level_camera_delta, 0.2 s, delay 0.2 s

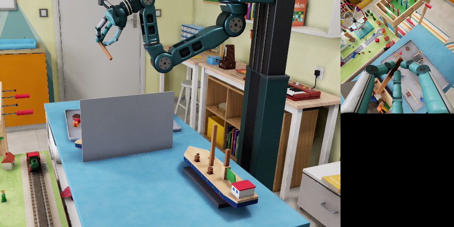R -275 230 1523, -57 81 12, 65 35 67, 15, tips 0 -14 155, 14 8 155, -14 8 154. Base. Camera 624, 1 34 94, 100 -3 0

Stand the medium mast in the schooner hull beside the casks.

R577486428512480522486t500517492i496497499m503498499
